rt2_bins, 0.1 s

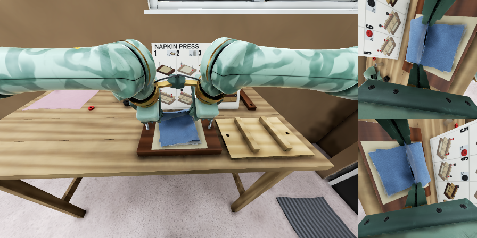R 560 -66 117, 51 15 -85, 86 2 52, 2. L 556 44 116, 51 -12 -85, -86 -3 -51, 2. Base. Head -3 41. Camera 246 -4 361, 75 -4 -66, -5 -100 0

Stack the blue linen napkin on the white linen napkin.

0 122 127 124 127 123 129 254 122 128 124 128 122 129 255 128 128 128 128 128
